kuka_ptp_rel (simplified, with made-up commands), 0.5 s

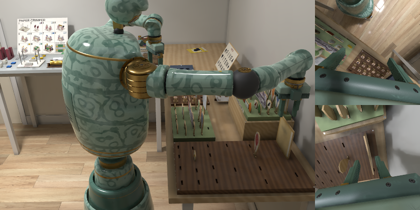R joints 101 42 -92 59 -124 110 -84, 608 -370 171, 0 0 -100, 91 -42 0, 40. L joints 113 61 -90 141 -113 113 -136, 319 222 221, 0 0 -100, 0 100 0, 110. Torso joints 308. Base. Camera -249 -1078 748, 36 81 -47, 91 -42 -2

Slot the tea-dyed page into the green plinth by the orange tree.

R: PTP_REL {A1 -5.19, A2 -0.79, A3 0.93, A4 -2.94, A5 1.05, A6 -5.50, A7 0.50}
